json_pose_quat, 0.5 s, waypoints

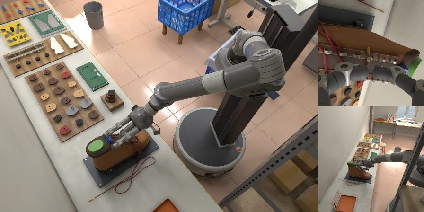R 713 287 184, 70 28 -65, 51 44 74, 6, tips 0 -16 157, 30 120 161, 0 13 159, -30 119 162. Base. Camera 701 771 1128, -16 -55 -82, -98 21 5
{"arm": {"position": [0.713, 0.287, 0.184], "rotation": [0.270, 0.424, 0.805, 0.316], "gripper": 0.006, "thumb": [0.000, -0.016, 0.157], "index": [0.030, 0.120, 0.161], "middle": [0.000, 0.013, 0.159], "ring": [-0.030, 0.119, 0.162]}, "base": [0.000, 0.000, 0.000]}

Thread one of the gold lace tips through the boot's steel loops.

{"arm": {"position": [0.701, 0.288, 0.193], "rotation": [0.342, 0.102, 0.920, 0.165], "gripper": 0.007, "thumb": [0.000, -0.017, 0.158], "index": [0.030, 0.125, 0.157], "middle": [0.000, 0.014, 0.159], "ring": [-0.030, 0.125, 0.157]}, "base": [0.000, 0.000, -0.001]}
